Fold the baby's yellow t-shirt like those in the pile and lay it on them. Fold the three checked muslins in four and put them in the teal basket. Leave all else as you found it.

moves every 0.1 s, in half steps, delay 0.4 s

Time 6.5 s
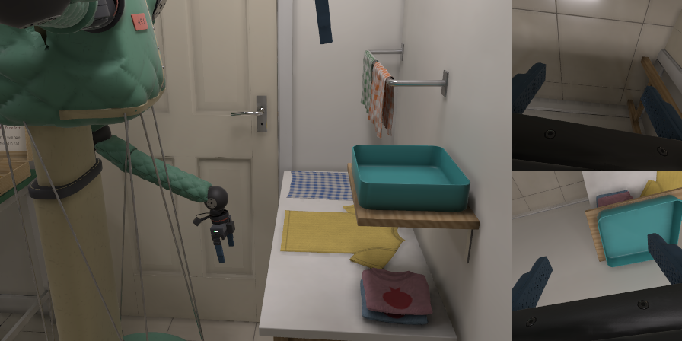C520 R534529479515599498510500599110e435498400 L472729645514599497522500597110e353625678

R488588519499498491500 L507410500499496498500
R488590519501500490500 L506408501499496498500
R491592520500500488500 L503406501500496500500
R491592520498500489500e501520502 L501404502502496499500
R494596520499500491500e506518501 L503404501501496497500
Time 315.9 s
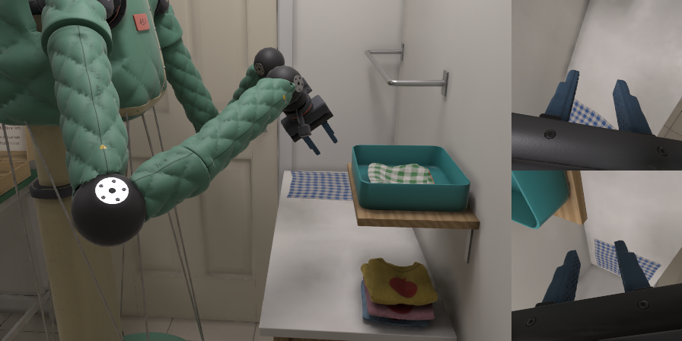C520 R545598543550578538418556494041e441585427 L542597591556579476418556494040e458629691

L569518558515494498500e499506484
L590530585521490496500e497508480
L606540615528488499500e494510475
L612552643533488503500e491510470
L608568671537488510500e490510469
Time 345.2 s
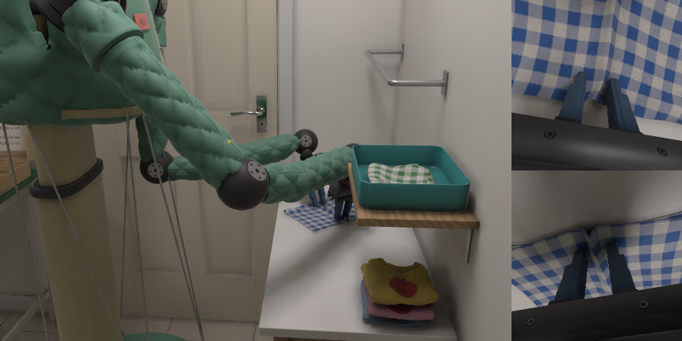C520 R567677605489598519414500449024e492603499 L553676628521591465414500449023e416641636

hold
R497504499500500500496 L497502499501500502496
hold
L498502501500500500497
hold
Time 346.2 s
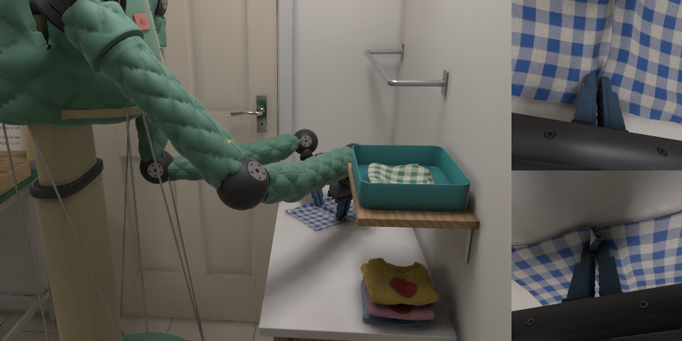C520 R567677605489598519414500449006e492603499 L553676628521591465414500449004e416641636

R498504497500502500495
L497502502500498500500
hold
hold
hold
hold
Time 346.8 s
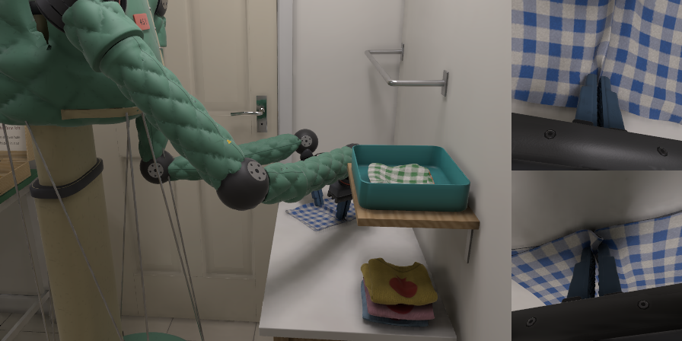C520 R567677605489597520414500449003e492603499 L553676628521591465414500449003e416641636

hold
R498498497
R498490497
R497482499
R497476499
R497474499
R498476501
R498484501
hold
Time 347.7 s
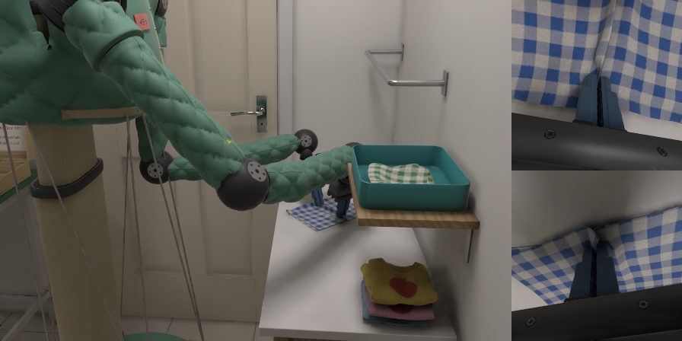C520 R567675605489597520414500449003e492603499 L553676628521591465414500449003e416641636

hold
hold
R499494498 L497492502
R498490497 L497484502
R498486497 L495474503
R498482497 L495470503
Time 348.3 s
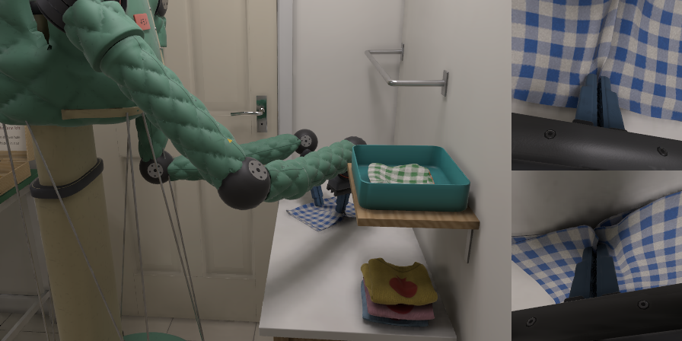C520 R566671605489597519414500449003e493602498 L553676628521591465414500449003e416641636

R496478498 L495468503
R496474498 L493466504e515500509
R496474498 L493462504
R494472499 L493460504
R494468499501500497500 L493460504502500499500
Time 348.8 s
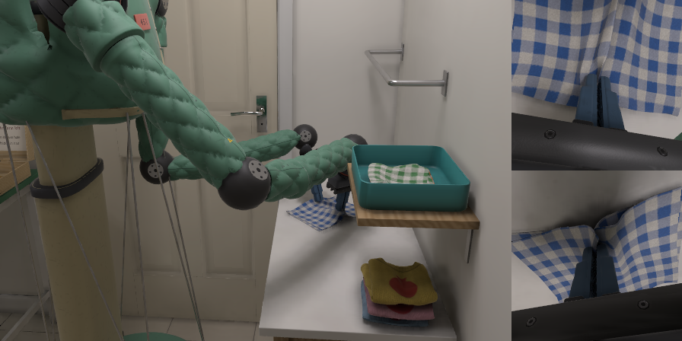C520 R566669605489597520414500449003e493602497 L552671628521591465414500449003e416641636

R494462499501500494500 L491456505505500497500
R493456500503500493500 L489452505504502495500
R490450499503500493500 L488448503504502495500
R488444500503500493500 L486446504506500494500
R487442501503500493500 L485446507507500496500
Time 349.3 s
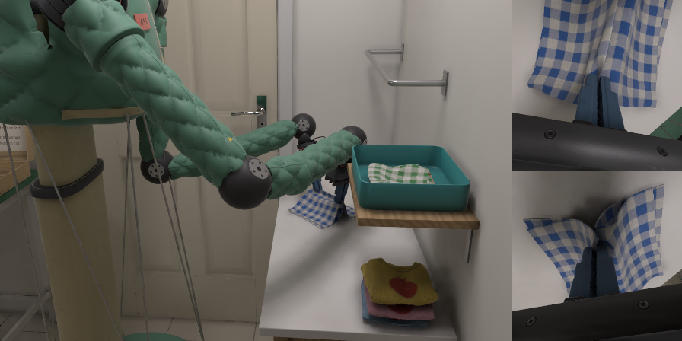C520 R565662606490597520414502449003e493601495 L551662629522591465414501449003e416641636

R487442501503500493500 L485446507505500497500e509502511
R486440499503500493500 L484444505506500494500
R486442499504504491500 L483444503506504491500
R483442496506508487500 L484444501509508488500
R479442489509512485500 L483444496509512485500
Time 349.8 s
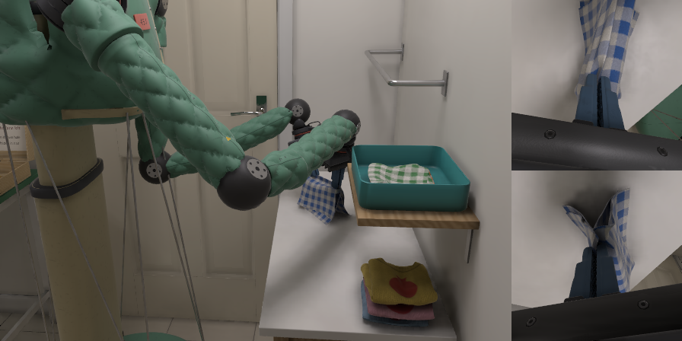C520 R562649606495597523414508449003e493599490 L548649630526591469414507449003e415641636

R475440482511512484500 L482442490510512482500
R470440474510512482500 L481440484510514482500e497502525
R467440469510514482500 L480440479510514482500e500502526
R463438467512514481500 L479440478510514482500
R464444468510512482500 L479444478509512485500
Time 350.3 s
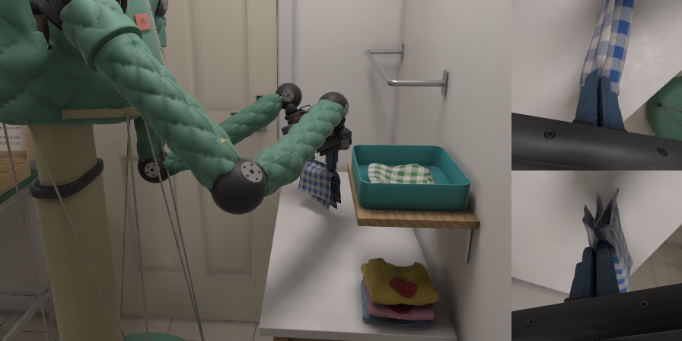C520 R558635605507595529413520456003e490598483 L545635629534590473413520456003e413642639

R476462477507508489500 L484464486507508489500
L493486497
hold
hold
hold
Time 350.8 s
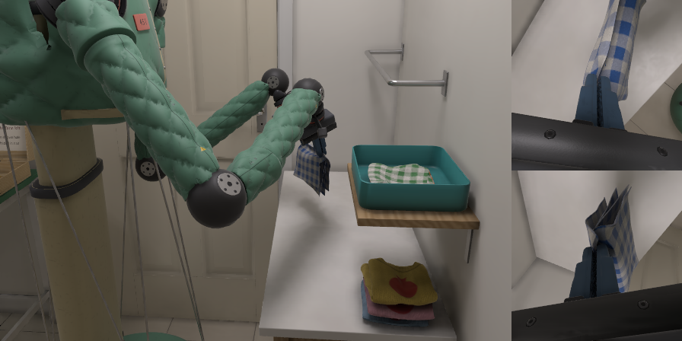C520 R549620598525590537413537468003e481599470 L540620623545586476413537468003e410642644

hold
hold
hold
hold
hold
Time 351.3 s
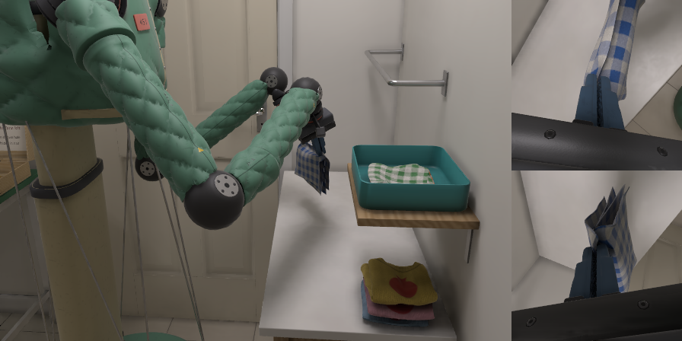C520 R549620597525589537413538469003e479599468 L540620623545586476413537469003e410642644

hold
hold
hold
hold
hold
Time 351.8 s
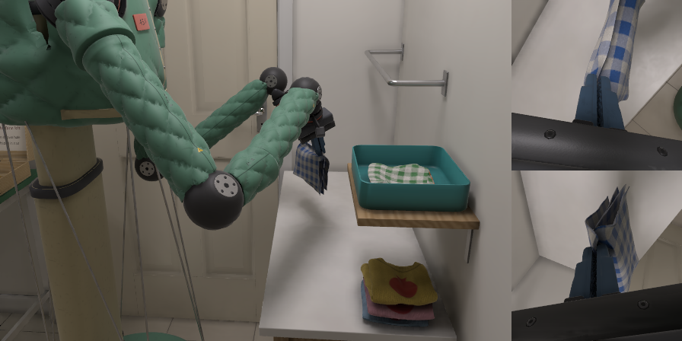C520 R549620597525589537413538469003e479599468 L540619623546586476413538469003e410642644

hold
hold
hold
hold
hold
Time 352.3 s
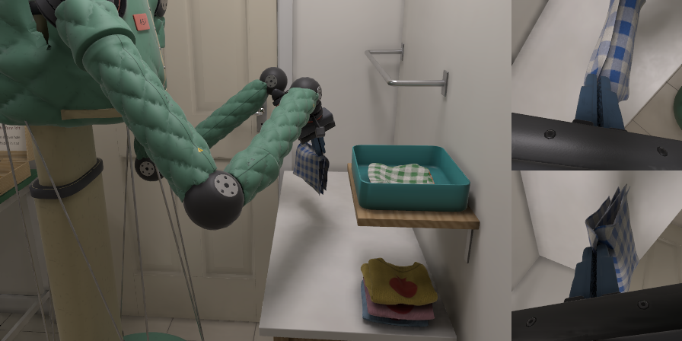C520 R549620597525589537413538469003e479599468 L540619623546586476413538469003e410642644

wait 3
R490468476499506494500 L497468483502506496500
R482438452501512490500 L497440462504512491500e538500497
R479426440502516487500 L496428448504514488500e546498495
R481428439502516487500 L497428445503514486500e550498493
R482430441502516487500 L500430446503514489500e554498488
R485432438502516487500 L501432445503514489500e557496486
R488436439502514487500 L501434445503514486500e556496484
R490436438503514486500 L502436442503516486500e557496481
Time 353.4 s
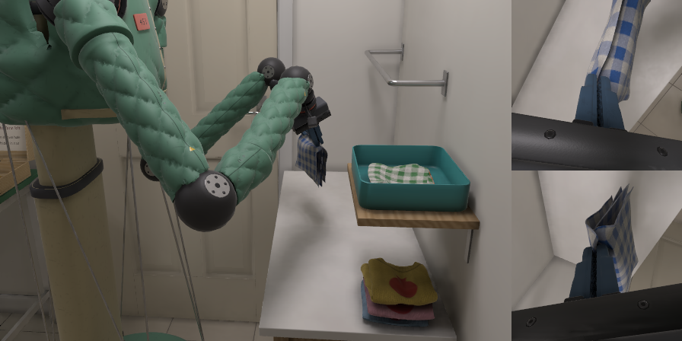C520 R546608588534587536413544476003e476597461 L540608615549583474413544476003e415642644

R491438435503516486500 L502440442504516488500e557492479
R490440434502516487500 L503440440503514489500e555490478
R491444433502516487500 L504444439502514487500e555490478
R493446431502514487500 L504446439503514486500e554490476
R493450431501512490500 L503450437503512489500e551488468
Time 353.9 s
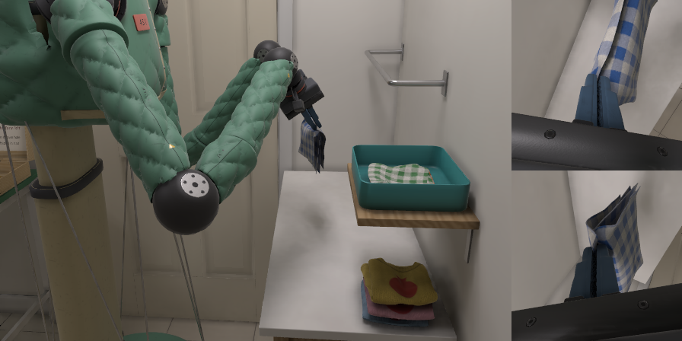C520 R543592572548581533417554489003e469591448 L541592599554578469416554489003e427641640

R494450426500510493500 L503450432502508492500e556484468
R496452418499506494500 L506450426500504493500e576480493
R500452416499506494500 L507452423500504493500e580478493
R501450415499506494500 L507452420501504494500e586474491
R502452412497506495500 L508454418500504496500e587470489
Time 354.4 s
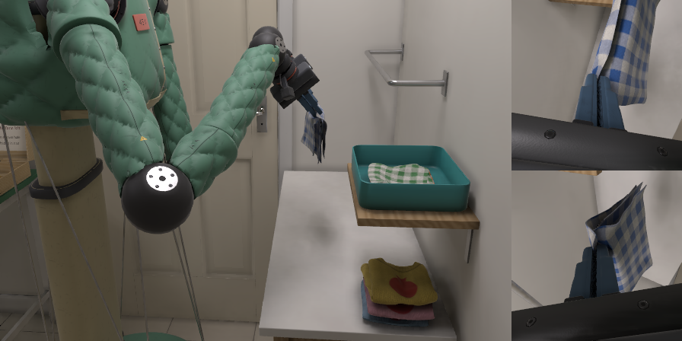C520 R541579554560575528422562500003e460583435 L542578581557573464421562500003e439639633

R504452408499506494500 L510452417499504494500e576468472
R507456409499506494500 L511456415499504494500e562468455
R510460414499504494500 L511460418501504494500e571464475
R513464414499504494500 L515464422500504493500e575460484
R517470424499506494500 L521472431500504493500e558466476
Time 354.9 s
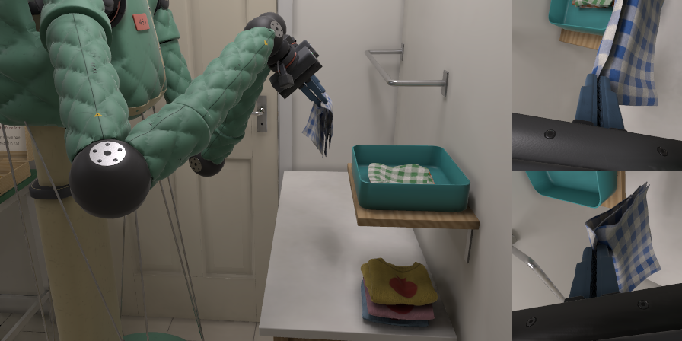C520 R542567532564572525425566503003e446568418 L544567559559570461424565503003e458633630

R518474430499506494500 L524476436500504496500e538472462
R521480435498506497500 L527482441500504496500e531472462
R524486440498504497500 L530488446500502496500e527476467
R537492446 L541492451e529474468
R552492447 L553492453e534470467
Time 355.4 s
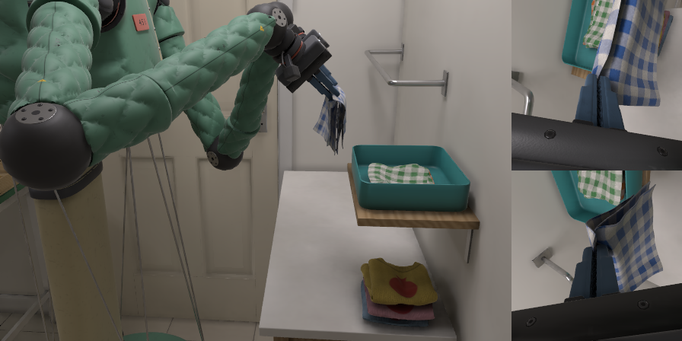C520 R546559510569569523428570506003e431551406 L549559537561567459428569506003e474625623

R565494448 L566494455e543464474
R573494450 L574494457e571454501
R575494458 L575494465e574452509
R573494466 L574494475e555458497
R565496476 L565496483e535468488
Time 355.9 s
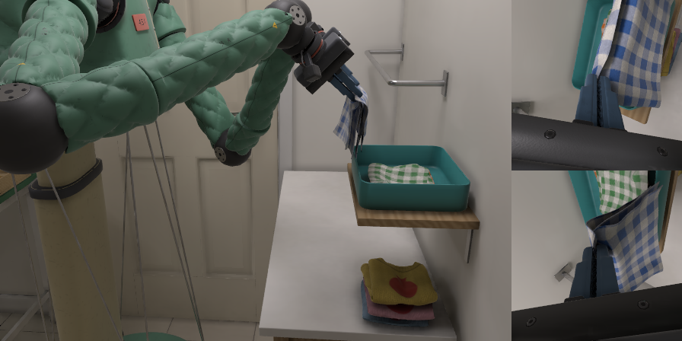C520 R556557495570568521430571507003e425543402 L560557522562566457429570507003e481618614

R554498485 L556500491
R551506492500502500500 L552508496502500499500
R548516494 L548518501
R546526495498502501500 L546526502500498500500
R545530496 L546530502e515488502
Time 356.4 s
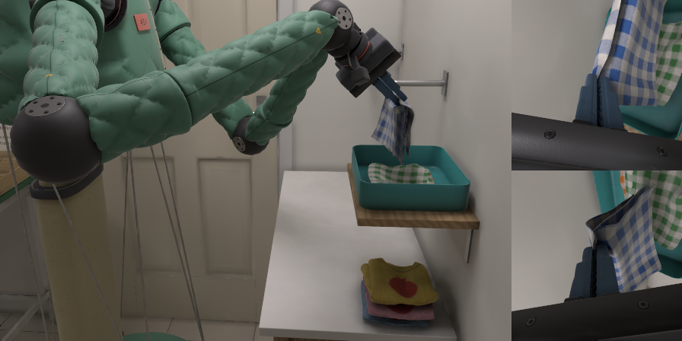C520 R576557486570568521429571507003e434548406 L579557513562566457429570507003e494609613

R539528495498502501500 L542528503501500502500
R535526495 L539526502501500502500
R533522496499500503500 L534524502501500502500
R530520496499500503500 L532522502501498502500
R528520497499502503500 L530520503500498504500
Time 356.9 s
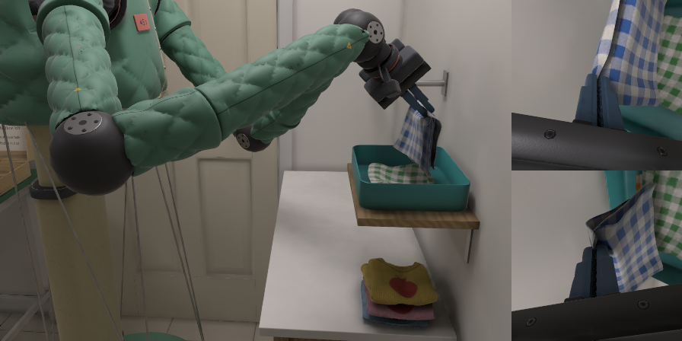C520 R588564485569569521429570507003e444555411 L592564512561567458429570507003e497606613

R526518496499502503500 L525518503
R515510498 L515510505501500502500
hold
L499496506
hold
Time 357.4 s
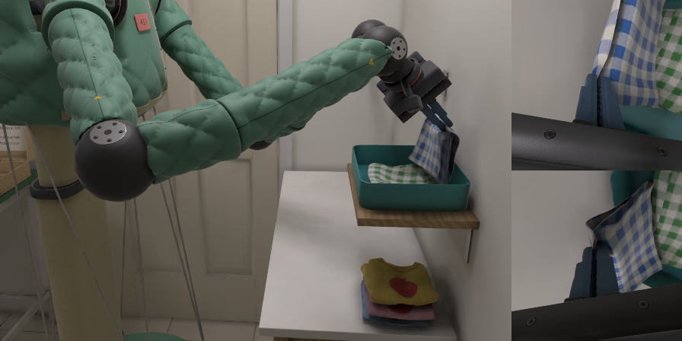C520 R597570484568571522427568507003e450559415 L601570511559569457426567507003e499605613

hold
hold
hold
hold
hold
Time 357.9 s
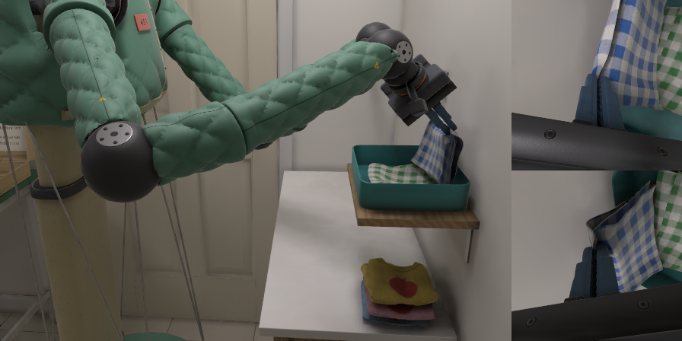C520 R599572484567571521427567507003e452560416 L602572511558569457426567507003e500604613

hold
hold
hold
hold
hold
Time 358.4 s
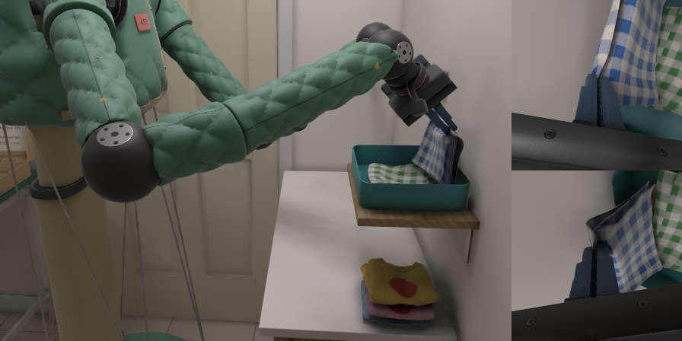C520 R599572484567571521426567507003e452560416 L602572511558569457426567508003e500604613

hold
R497498499 L497498507
R491506501499500503500 L493508507
R484516501 L485518507501498502500e499502503
R478522502499502503500 L479522508502498503500
R473524502499502506500 L475524509501500506500
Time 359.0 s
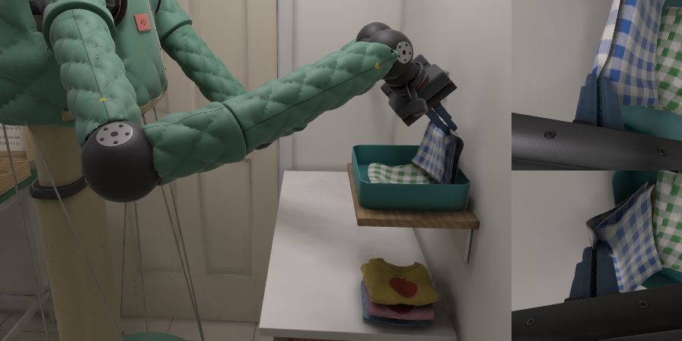C520 R599572484567571521426567507003e452560416 L602572511558569457426567508003e500604613

R469522503499502510500 L470524509502500511500
R466522502500500512500 L468522508503498512500
R463524501501500513500 L466524509503498512500
R462524503501500513500 L463526509503500512500
R463524504499500514500 L466526509502500515500
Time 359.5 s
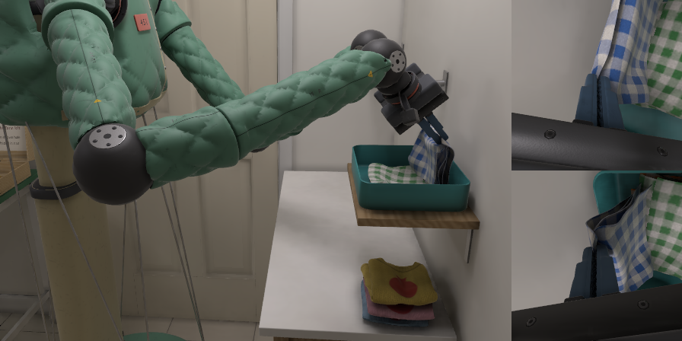C520 R594577484564573521424565507003e449561416 L598577511556571458424564508003e497607614

R464526503501502516500 L466526509502498515500
R464528503502502518500 L464528510503498517500e491504494
R463526501501500516500 L466526509503500517500
R466526502501500516500 L468526508502500515500
R466526502501500516500 L468526508502500515500e505500509
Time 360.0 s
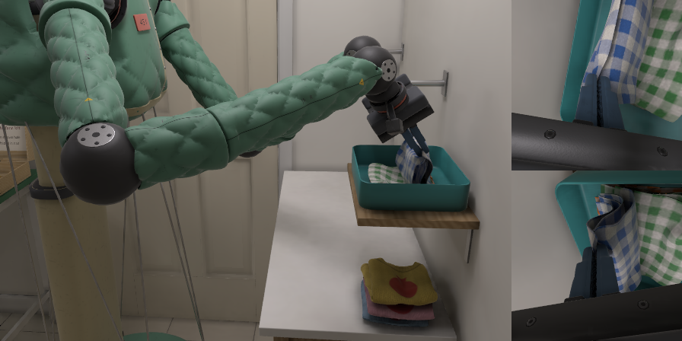C520 R586584485555580523417555508003e446560414 L589584512547578459416554508003e492611613

R466526502499500517500 L468526508503500517500e521494522
R469522503499500517500 L471524511503500517500e516494514
R470520504501502516500 L471522511503500517500e501498497
R471516502501502516500 L470518509503500517500e496498490
R469512500501500516500 L471512506502500515500e503494493
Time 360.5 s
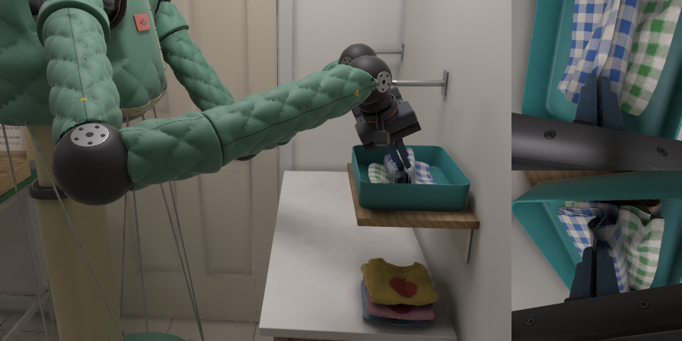C520 R577592486543587524410543509003e443559413 L580592513536584460410542509003e488613613

R472508501501500516500 L474510507504498514500e512492500
L484504508e514492501
R494498501 L494500509500500504500
R497496499
L499498506
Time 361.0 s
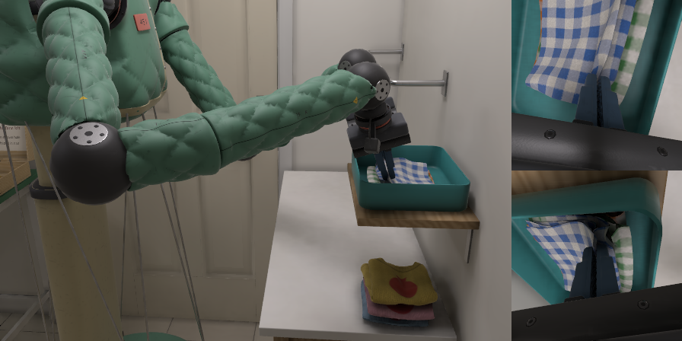C520 R570597487531592525405529509003e443559413 L573597514523589461405529510003e488614615

hold
R497496499498500501510 L498498504502500499510
R497496499498500501505 L498498504502500499505
R497496499500500500507 L496496505
R497496502 L496496505501500502497
R495494503500500500509 L495494503500500500509
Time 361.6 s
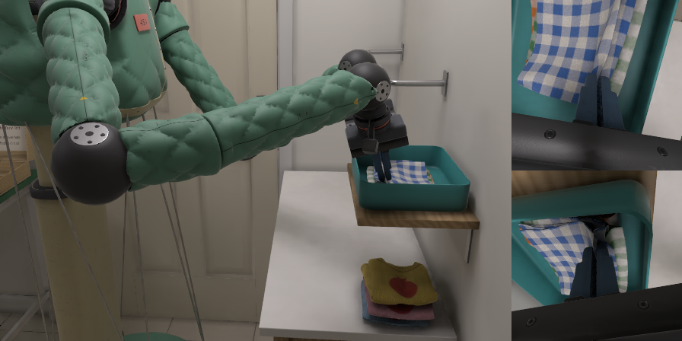C520 R569598487528593525404527510003e443559413 L572598514520590461404526510003e489614616

R495492503 L494494501
R494490501500500500503 L492490503500500500504
R492484503499500498500 L493484504
R492474503499500498503 L493474504499500498503
R491462505499500498500 L492464503e521484496
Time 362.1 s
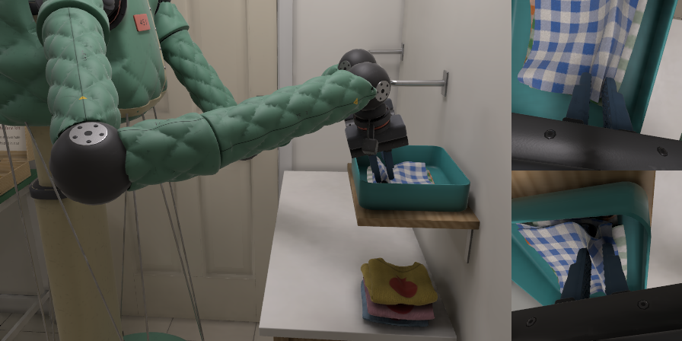C520 R568598487528593525404526509015e443559412 L572598514520590462404526510014e489614616

R490452506500500496507 L490452504500500496507e532478506
R488444507498500489500 L489444505500500488500e530480507
R485438509498500485508 L486436508499500484507e522484505
R480434513497500480500 L479432511497500480500e517490504
R475434513498500478515 L474434516496500479516e512494509
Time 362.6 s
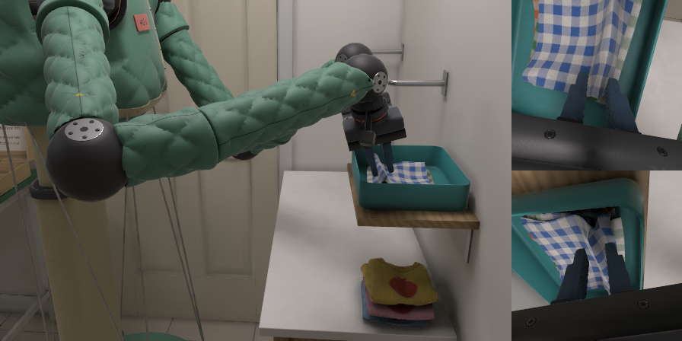C520 R567593487529592525404527510021e442557411 L570593515521590462404527510021e490613616

R469450514499500479500 L470450521497500480500e504500514
R465462515500498481520 L466464525498500482519e498504520
R456470516501498483500 L459472532499498484500e493512528
R447478516502498485519 L451476542499498484520
R439480516501498486500 L443480552499500484500
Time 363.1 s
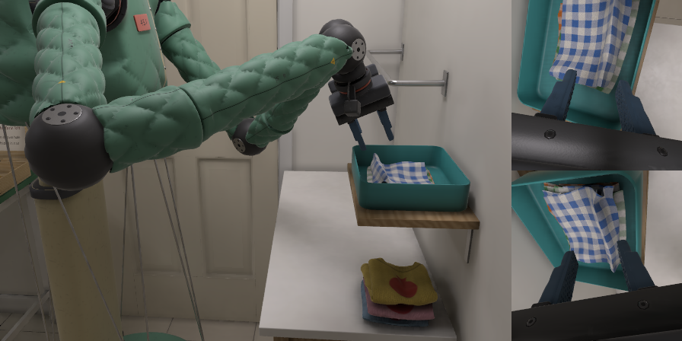C520 R563578489542588523409541509051e436551407 L566578517534585460409541509051e494611620

R432482516499498484520 L437482558499500484519
R423486517501500483500 L431488566501500486500e478526556
R431490514502500487500 L437492558500500488500e482520551
R461494510500498493500 L463496535500500493500
L490498511
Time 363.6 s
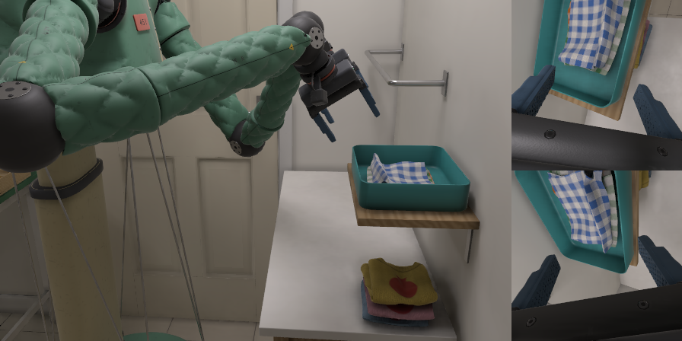C520 R551571492555580524416554508090e423542402 L555570526547578460417554508091e491616629

hold
hold
hold
R493494504
R491492508 L491494508
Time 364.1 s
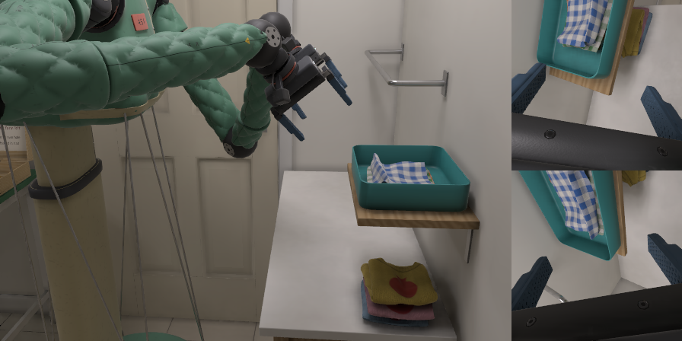C520 R538569494562574525422562508110e411530398 L543569537554574460422562508110e486621639

R491494508 L492494510
hold
R499498503
L498498501
hold
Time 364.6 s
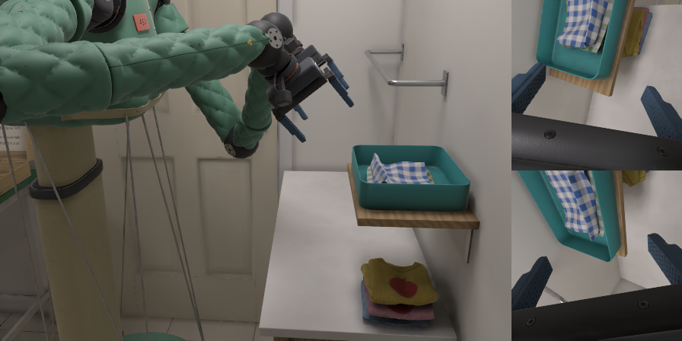C520 R538569494562575525422562508110e410529397 L543569536554574460422562508110e486621639

R504498502499500503478 L502498496498500501478
R524500497500502507500 L524502478499500506500
R546504490499502510460 L544506461499500510460
R557510486498502513460 L552510454500500512460e524476452
R555512487498502513460 L551512457498502513460e524476459
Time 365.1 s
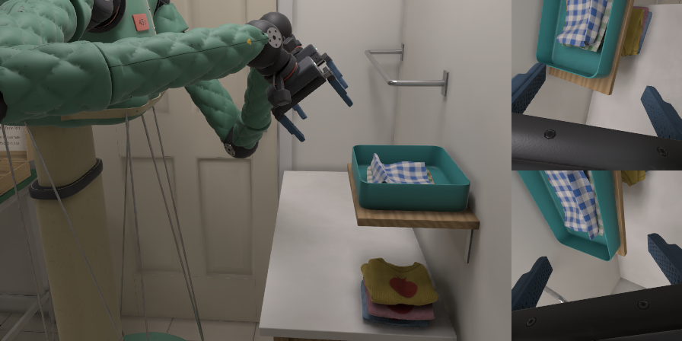C520 R538569495562575525422562508110e410529398 L543569537554574460422561508110e486621639

R550512490498502513500 L547514462498502513476
R543512494500502512460 L541512468498502513479
R542514495500500512460 L539514471498500513500
R542516493498500513460 L538516474498500513492
R544522492498502513472 L542522476500500512500e520478471
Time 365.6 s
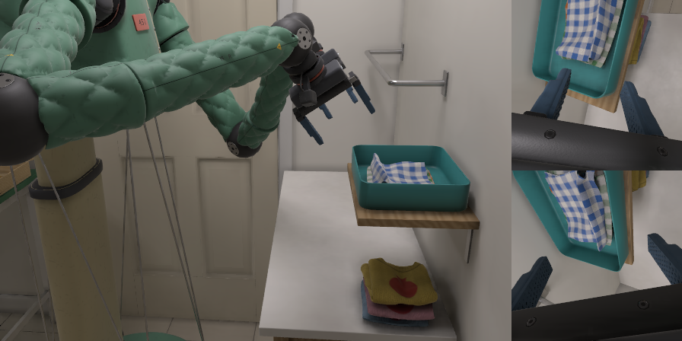C520 R550571491555580524416554508106e422541401 L554572527547578459416554508047e490617631

R547526492500502512483e552528524 L545526477500500512492e523476476
R545532493501500513500 L544530480501500513500
R541530494501500513491 L538532481501500513491
R530534496501500513500 L529534487501500513500
R518530498500500512500 L516532492500500512500
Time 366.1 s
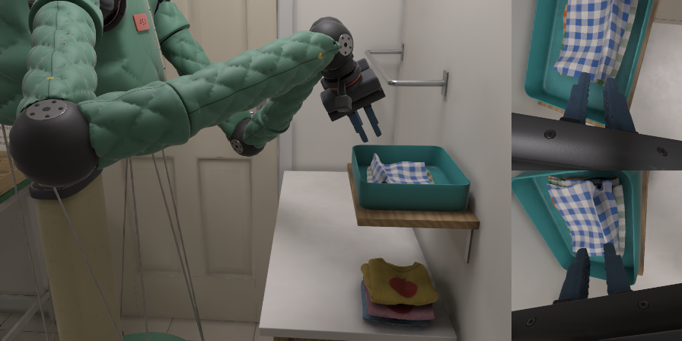C520 R562577489545586523411544509017e435551407 L566577518537584459410544509018e493612622

R504530502501500509500 L505530497501500509500
R497530502500500507500 L497530502500500507500
R495528503499500506500 L493526504499500506500
R493524504499502506500 L492522503500500504500
R488516503500502504500 L488516503500500504500
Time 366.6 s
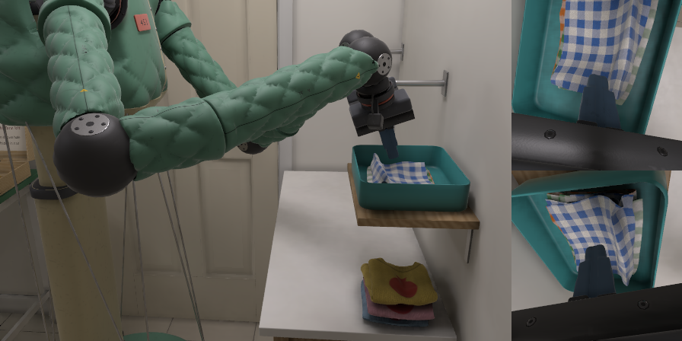C520 R572586487534591525406532509000e445556412 L575587513526588460406532509000e495609617

R483510503500500504500 L483512503500500504500
R479508504500500504500 L480510505500500504500e500500500
R480508505500500504500 L479508504500500504500
R482510504 L482510504
R484510505 L486510504499500503500
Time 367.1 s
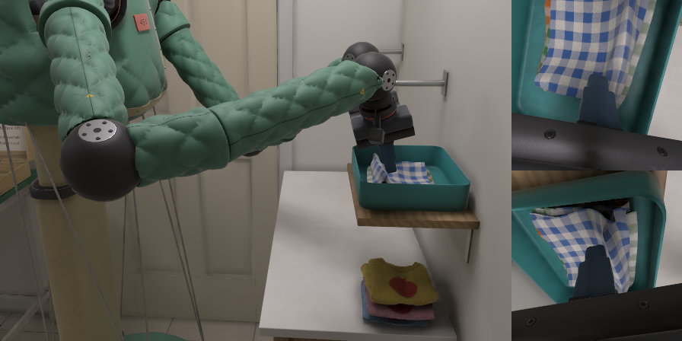C520 R571594487529593525404527510000e446558413 L574594513521589460404527509000e492611617

R488512503499500503500 L489512505
R489512502 L489512505501500502500
R490512504501500502500 L490512504501500502500
R492512503501500502500 L492512503499500503500
R495512503499500503500 L494512501
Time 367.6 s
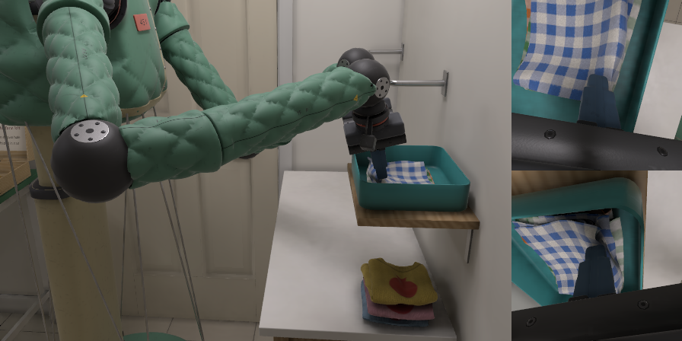C520 R567597488526593525403524510000e443558412 L570597514518590460403523509000e490614618

R495510503 L495510503501500502500
hold
hold
hold
hold
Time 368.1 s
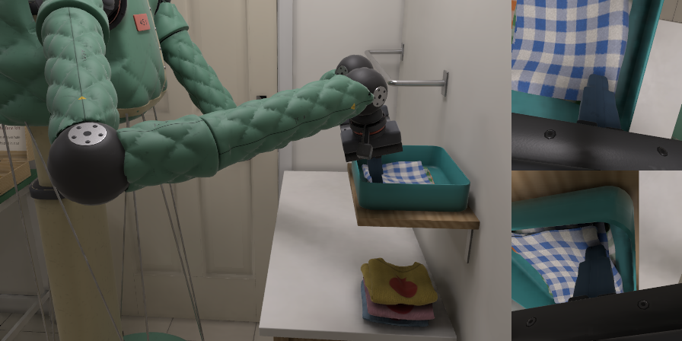C520 R565601488524594525403522510000e442559412 L568602514516591461403521509000e487616618

hold
R501498502 L500498500
hold
hold
R498498501
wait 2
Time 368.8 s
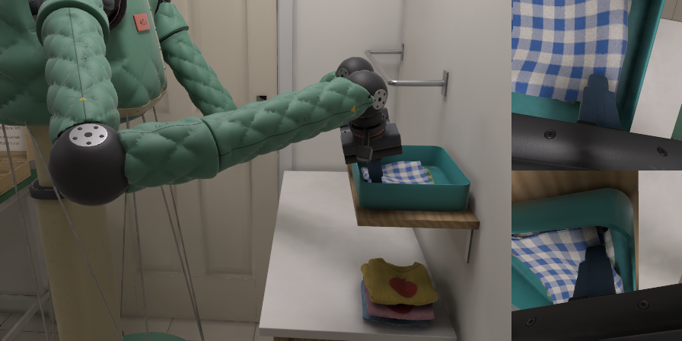C520 R565602488523594525403522510000e442560413 L568603514516591461403521510000e487616618

hold
R498490504 L499490503
R498484504 L499484503499500498500
R498476501 L498478504
R497472502501500497500 L498472504499500498500
R497468502500500496500 L497466502500500496500
R497464502499500491500 L495464503500500493500
R496454505498500489500 L495458503498500489500e519486500
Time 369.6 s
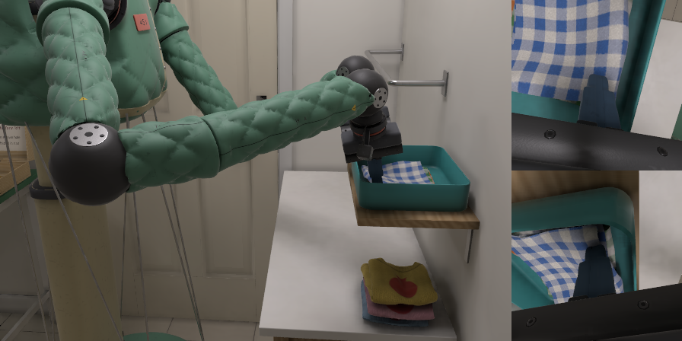C520 R565601488523594525403522510000e443559413 L568601514516591461403521510000e488615618

R493448504499500487510 L495450503498500485510
R493442504499500484507 L493444504497500483507
R489442502498500482522 L490440504499500484522
R483438499497500480500 L484436505498500482500
R475436497497500480532 L476436510497500480540e516490507
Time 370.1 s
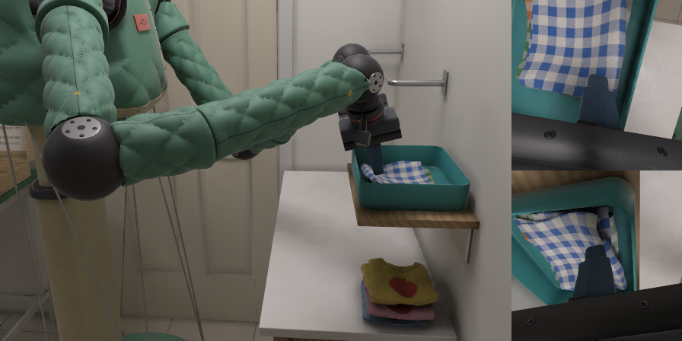C520 R565593487528593525404527510000e441556411 L568593514521590460404526509000e490614618

R467448499498498482500 L467448516498500482540
R461460505499498484540 L463460520499500484540
R453470508501498486540 L456472527499500484529
R449476508501498486540 L451476535501498486532
R440478509502498485522 L444478542501498486500e490516534
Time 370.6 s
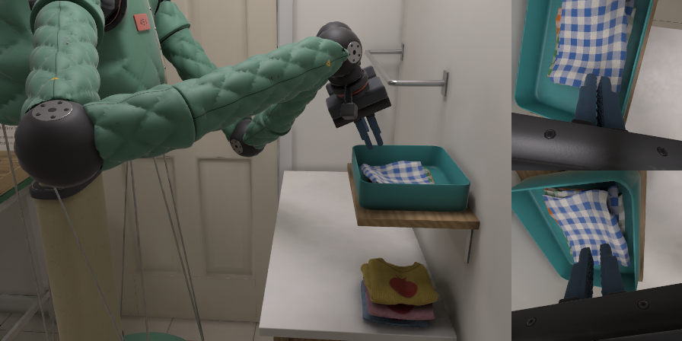C520 R562578487543587523410542509010e434549406 L565578515535584459409541509015e493612619

R432482511502500485524 L438482548501498486524e489516540
R425486511501500486500 L429488556501500486500e481522545
R423490512501498486500 L427490557502500487500e478522544
R451492512 L454494536502500492500
L483498515
